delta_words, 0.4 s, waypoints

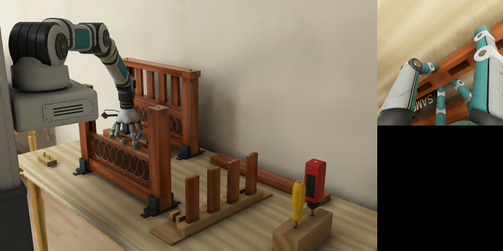R -265 619 1772, 0 100 0, 76 0 65, 33, tips 0 -24 145, 98 -32 140, 12 21 145, -12 21 145, -98 -32 140. Base. Camera 650, 0 30 95, 100 1 0

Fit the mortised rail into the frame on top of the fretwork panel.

R left 1 up 2 away 1 close 15t500530480i492503504m491476486r509474485l508503504
